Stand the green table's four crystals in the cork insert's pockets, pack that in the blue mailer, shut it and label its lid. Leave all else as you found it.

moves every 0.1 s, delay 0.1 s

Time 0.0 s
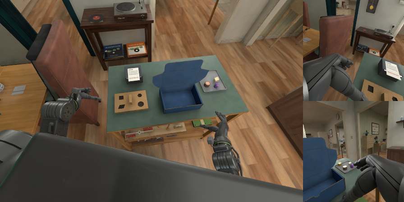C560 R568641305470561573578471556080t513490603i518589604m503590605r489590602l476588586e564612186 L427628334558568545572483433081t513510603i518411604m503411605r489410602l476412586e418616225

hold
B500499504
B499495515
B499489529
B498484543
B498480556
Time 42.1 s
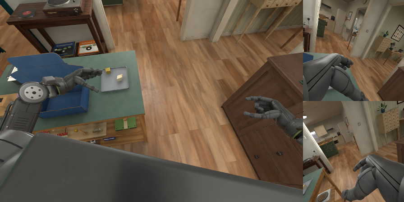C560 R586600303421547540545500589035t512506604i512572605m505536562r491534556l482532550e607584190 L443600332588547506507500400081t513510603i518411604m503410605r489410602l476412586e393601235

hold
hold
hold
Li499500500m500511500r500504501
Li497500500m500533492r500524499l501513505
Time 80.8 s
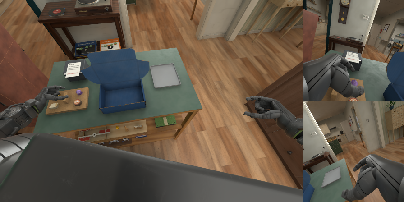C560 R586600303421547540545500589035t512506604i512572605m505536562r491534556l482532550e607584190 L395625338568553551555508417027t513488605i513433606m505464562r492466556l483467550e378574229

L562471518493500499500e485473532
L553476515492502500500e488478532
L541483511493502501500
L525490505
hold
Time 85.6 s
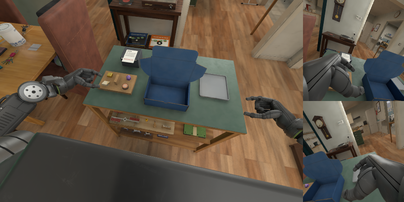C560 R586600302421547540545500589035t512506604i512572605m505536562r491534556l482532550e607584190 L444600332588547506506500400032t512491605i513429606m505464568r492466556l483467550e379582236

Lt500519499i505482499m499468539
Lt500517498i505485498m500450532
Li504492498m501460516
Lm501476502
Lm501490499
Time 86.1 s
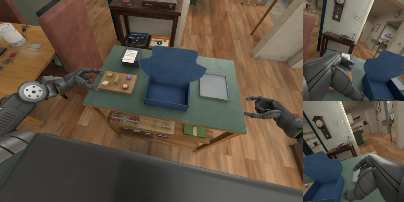C560 R586600302421547540545500589035t512506604i512572605m505536562r491534556l482532550e607584190 L444600332588547506506500400081t512510603i520411604m505415605r492466556l483467550e379582236

hold
hold
hold
L500501502503502504500t500490501i500505501m500506500
L500503504506504508500t500484501i500511501m500512500
L501505507510506513500t500485501i500513501m500512500
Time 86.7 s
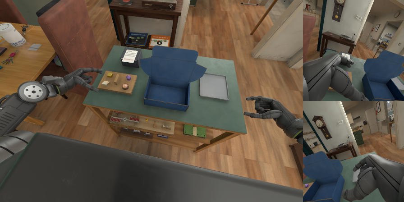C560 R586600302421547540545500589035t512506604i512572605m505536562r491534556l482532550e607584190 L443600332587550505505503400073t513502604i520416605m505417605r492466556l483467550e379582237

L501507508512507516500t500488500i500512500m500512500
L502507509513508518500t500488500i500511500m500512500
L502508509513508519500t500493500i500511500m500512500
L501508510514508519500t500497500i500499500m500501500
L501509510514508519500t501492499i500501500m500501500r500500499l500500499
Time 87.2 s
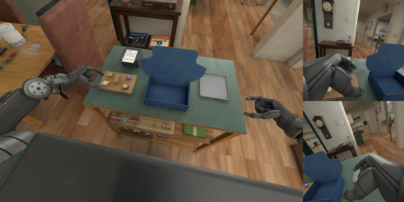C560 R586600302421547540545500589035t512506604i512572605m505536562r491534556l482532550e607584190 L444603336575566507493518402042t513487605i520433606m505433605r492466556l483467550e377580243

L501508510514509519500t500499500i500503500m500502500r499500500l499500500
L502508509514509519500t500498500i500503500m500503500l500500499e494488516
L502508509514509519500t500491498i500507499m500508498r500500498l500500499e494487516
L502509509515509519500t500501500i500501500m500501500r501500500l501500500
L502509509514509519500t500494499i500504499m500503499r500500499
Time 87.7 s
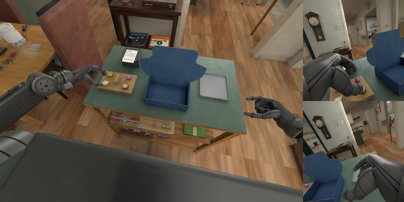C560 R586600302421547540545500589035t512506604i512572605m505536562r491534556l482532550e607584189 L444608340556582513475532409031t513480604i520436605m505437604r492466554l482467549e375576250

L502509509514509519500t500505501i500500501m500499501r500500501l500500501
L502510509514510519500t500504501i500501500
L501510510514510518500i500499500m500499501
L501510510513511518500
L501511511513512517500
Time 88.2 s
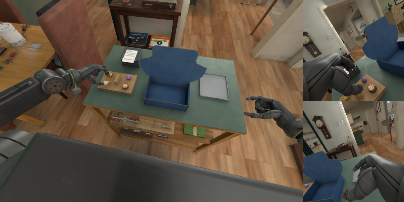C560 R586600302421547540545500589035t512506604i512572605m505536562r491534556l482532550e607584189 L444612344536590524453540421035t513484605i520437605m505437605r492466555l482467550e374571257

L502512511513513517500
L502512511512514517500
L502512511512515517500
L500512512511515517500
L499513513510516516500
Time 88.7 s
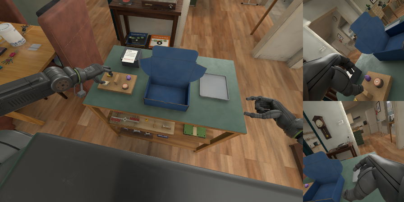C560 R586600302421547540545500589035t512506604i512572605m505536562r491534556l482532550e607584189 L444617349520592534430538439036t513485605i520436605m505436605r492466555l482467550e374563267

L499514514509517515500
L500514514508519514500
L501515514507520514500
L501515514506521513500
L501515514504522512500
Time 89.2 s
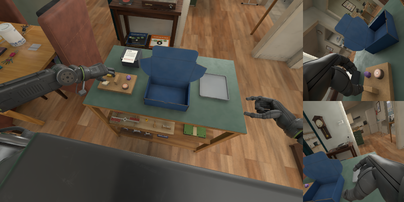C560 R586600302421547540545500589035t512506604i512572605m505536562r491534556l482532550e607584189 L444623356511591541411527463036t513485605i520436605m505436605r492466555l482467550e378572272

L501514514503523512500
L501514514503523511500
L501515515502523511500
L500515515502522511500
L500516516502522511500
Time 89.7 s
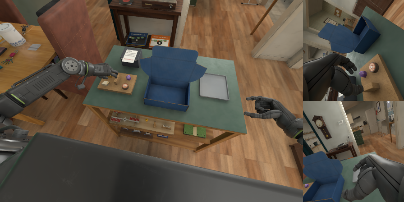C560 R586600302421547540545500589035t512506604i512572605m505536562r491534556l482532550e607584189 L444629362510590542401513494036t513485605i520436605m505436605r492466555l482467550e386583280

L500517516502521511500
L501519515501517509500
L502519513501512506500
L502514508
L501508503501503502500
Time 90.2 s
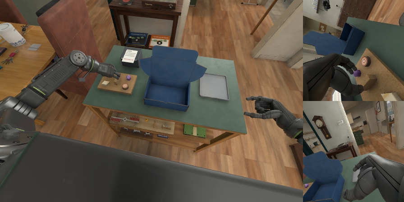C560 R586600302421547540545500589035t512506604i512572605m505536562r491534556l482532550e607584189 L444638368509591541402501519036t513485605i520436605m505436605r492466555l482467550e394588288

hold
hold
hold
L500499500
L500505502
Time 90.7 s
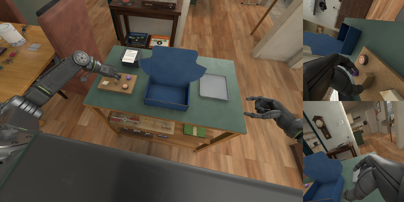C560 R586600302421547540545500589035t512506604i512572605m505536562r491534556l482532550e607584189 L444638369509591542402500520036t513485605i520436605m505436605r492466555l482467550e395589289

L501515505
L502523508
L502527510
L502523509
hold
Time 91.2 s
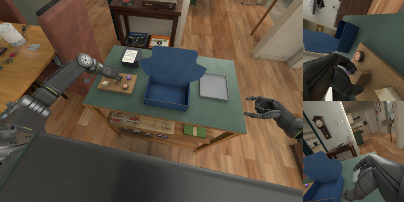C560 R586600302421547540545500589035t512506604i512572605m505536562r491534556l482532550e607584189 L445646372509591541402500520036t513485605i520436605m505436605r492466555l482467550e400592291

L501506502500500501500
hold
hold
L499500499500500500500
hold
hold
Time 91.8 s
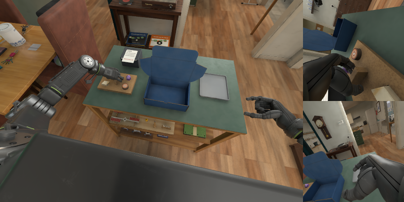C560 R586600302421547540545500589035t512506604i512572605m505536562r491534556l482532550e607584189 L445648373508591541402500520036t513485605i520436605m505436605r492466555l482467550e401593292

L500499499t500496500i500502500m500503500
Lt500494500i500504500m500505500
Lt500494500i500504500m500505500
Lt500495500i500504500m500505500
Lt500495500i500504500m500505500
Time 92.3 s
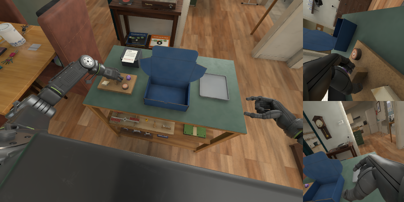C560 R586600302421547540545500589035t512506604i512572605m505536562r491534556l482532550e607584189 L445648373508591541402500520026t513479605i520440605m505441605r492466555l482467550e401593292

Lt500495500i500504500m500505500
Lt500495500i500504500m500505500
Lt500495500i500504500m500505500
Lt500499500i500504500m500505500
Li500504500m500501499
